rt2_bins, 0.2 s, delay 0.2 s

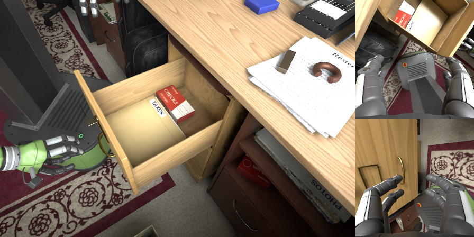R 282 -304 103, 52 51 -68, -48 -48 -73, 50, tips 18 -33 146, 18 33 147, -18 33 147, -18 -33 146. L 298 73 380, 13 -21 -97, -24 -95 17, 126, tips 18 74 147, 18 -74 147, -18 -74 147, -18 74 147. Camera 626 -527 736, -8 57 -82, 98 21 5

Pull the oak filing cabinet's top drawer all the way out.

0 128 128 128 128 128 128 153 128 128 128 128 128 128 128 128 128 128 128 128 128 128 128 128 128 128 0 128 128 128 128 128 128 128 128 128 128 128 128
